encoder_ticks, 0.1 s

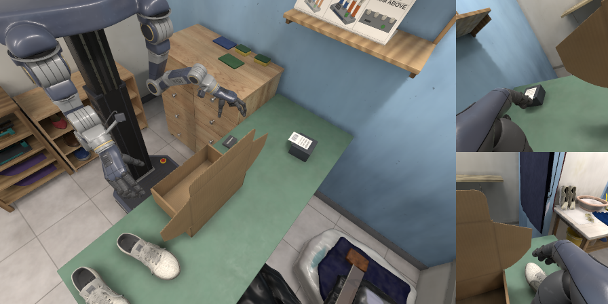R joints 2 10 4 129 2 -89 42, 468 -204 1101, 36 40 -84, 80 -59 6, 96, tips 15 -12 123, 21 106 124, 4 106 125, -13 107 122, -28 104 102. L joints 7 -6 2 126 -16 -68 27, 435 305 1025, 30 5 -95, -78 -57 -28, 96, tips 15 12 123, 23 -106 124, 6 -106 125, -10 -40 66, -21 -39 60. Torso joints 698. Base. Camera 893 -340 1769, -35 50 -79, 75 66 8
2066,2164,2094,3516,2068,1040,2523,96,15,-12,123,21,106,124,4,106,125,-13,107,122,-28,104,102,2130,1975,2071,3484,1862,1270,2359,96,15,12,123,23,-106,124,6,-106,125,-10,-40,66,-21,-39,60,698,0,0,2048

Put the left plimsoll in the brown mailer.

2098,2130,2108,3503,2030,1084,2432,96,15,-12,123,21,106,124,4,106,125,-13,107,122,-28,104,102,2129,1975,2071,3484,1861,1270,2359,96,15,12,123,23,-106,124,5,-106,125,-10,-41,66,-21,-39,59,698,0,0,2048
